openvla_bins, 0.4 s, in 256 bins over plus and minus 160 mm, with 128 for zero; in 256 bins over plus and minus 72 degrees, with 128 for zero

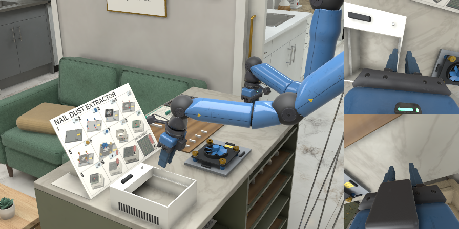R 352 -7 1969, 1 92 40, 71 -29 64, 40. L -23 157 1484, -25 81 54, 53 -35 77, 24. Base. Camera 864, -2 -91 -40

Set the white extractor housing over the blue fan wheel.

128 128 128 128 128 128 109 128 147 132 128 128 128 65 128 128 128
